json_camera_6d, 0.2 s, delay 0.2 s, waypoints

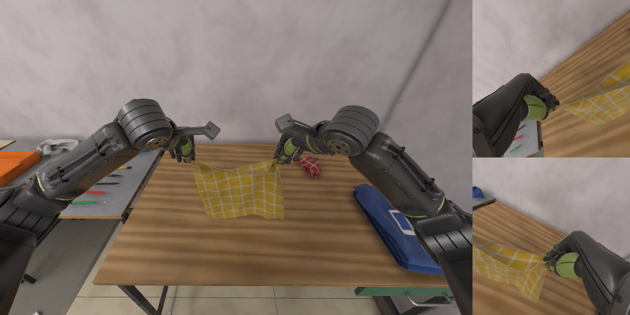R 121 6 503, -26 66 71, 1 -73 68, 0, tips 14 47 124, 23 55 127, 4 44 123, -12 47 121, -28 49 109. L -132 5 507, -1 69 73, 0 73 -69, 0, tips 13 -49 123, 22 -52 126, 4 -49 125, -13 -47 121, -27 -49 109. Base. Head 0 36. Camera 1407, 0 -80 -60
{"right": {"position": [0.121, 0.006, 0.503], "rotation": [-0.965, -0.186, -0.186, 0.009, -0.731, 0.682], "gripper": 0.000, "thumb": [0.014, 0.047, 0.124], "index": [0.023, 0.055, 0.127], "middle": [0.004, 0.044, 0.123], "ring": [-0.012, 0.047, 0.121], "little": [-0.028, 0.049, 0.109]}, "left": {"position": [-0.132, 0.005, 0.507], "rotation": [1.000, 0.005, 0.006, 0.000, 0.725, -0.688], "gripper": 0.000, "thumb": [0.013, -0.049, 0.123], "index": [0.022, -0.052, 0.126], "middle": [0.004, -0.049, 0.125], "ring": [-0.013, -0.047, 0.121], "little": [-0.027, -0.049, 0.109]}, "base": [0.000, 0.000, 0.000], "head": [0.000, 0.630]}

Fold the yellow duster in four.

{"right": {"position": [0.121, 0.036, 0.471], "rotation": [-0.971, -0.175, -0.164, 0.008, -0.706, 0.708], "gripper": 0.000, "thumb": [0.021, 0.086, 0.100], "index": [0.019, 0.027, 0.114], "middle": [0.005, 0.038, 0.119], "ring": [-0.012, 0.047, 0.121], "little": [-0.028, 0.050, 0.109]}, "left": {"position": [-0.133, 0.034, 0.473], "rotation": [1.000, 0.003, 0.009, 0.004, 0.754, -0.657], "gripper": 0.000, "thumb": [0.021, -0.083, 0.101], "index": [0.018, -0.025, 0.113], "middle": [0.005, -0.038, 0.119], "ring": [-0.013, -0.046, 0.121], "little": [-0.027, -0.050, 0.110]}, "base": [0.001, 0.000, 0.000], "head": [-0.001, 0.631]}
